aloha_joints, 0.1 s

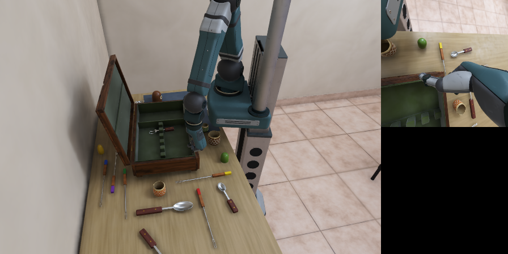R joints -67 18 130 29 -77, 224 309 137, 50 -32 -80, -64 49 -59, 0, tips 75 34 109, 20 43 117, 5 40 64. Torso joints 699. Base. Camera 163 1047 842, 6 -78 -63, -100 -7 0
[-1.169, 0.314, 2.268, 0.515, -1.345, 0.00, 0.075, 0.034, 0.109, 0.020, 0.043, 0.117, 0.005, 0.040, 0.064, 0.699, 0.000, 0.000, 0.000]

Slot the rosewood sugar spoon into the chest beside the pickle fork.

[-1.290, 0.407, 2.168, 0.488, -1.054, 0.00, 0.076, 0.034, 0.109, 0.020, 0.043, 0.117, 0.005, 0.040, 0.063, 0.699, 0.000, 0.000, 0.000]
